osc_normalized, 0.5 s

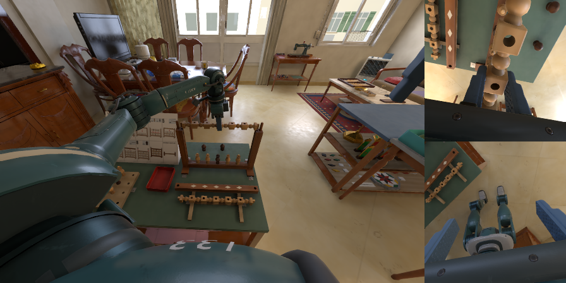R 393 -138 590, 0 0 -100, 0 -100 0, 110. L 577 290 298, 6 -11 -99, 88 48 0, 25. Base. Head 31 41. Camera 102 44 662, 65 39 -65, 52 -86 0

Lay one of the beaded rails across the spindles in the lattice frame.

[0.000, 0.000, 0.000, 0.000, 0.000, 0.000, -1.00, -0.012, 0.000, -0.062, 0.000, 0.000, 0.000, 0.81, 0.000, 0.000, 0.000, 0.000, 0.000]
